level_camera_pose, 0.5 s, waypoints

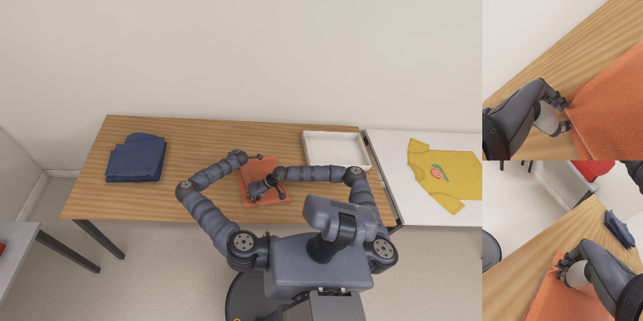R 144 1122 587, 0 100 0, -98 0 -22, 1, tips 14 34 125, 22 51 126, 1 51 126, -13 47 122, -27 49 109. L 58 1123 814, -1 100 2, 16 2 -99, 26, tips 9 -15 124, 21 -59 128, 5 -53 123, -11 -72 126, -32 -75 112. Base. Camera 1152, 5 80 60, 100 -7 0
R536781397500600500402500478001t500500500i500500500m500500500r500500500l500500500 L515781454499600502516502401026t500500500i500500500m500500500r500500500l500500500 B500500500

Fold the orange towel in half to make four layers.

R536781397500600500402500478000t507542478i496476488m504488493 L514781454499600502516502401042t500501500i500487502m500480505r499476497l505475492
